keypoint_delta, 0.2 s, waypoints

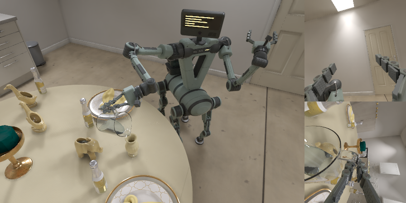R -220 600 671, -89 29 -34, -37 -91 19, 9. L 649 401 1127, 32 -34 88, 93 -6 -36, 116. Camera 876, 0 64 77, 100 0 0

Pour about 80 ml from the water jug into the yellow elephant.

R507497496494486504502502500 L500500501500500499500500499
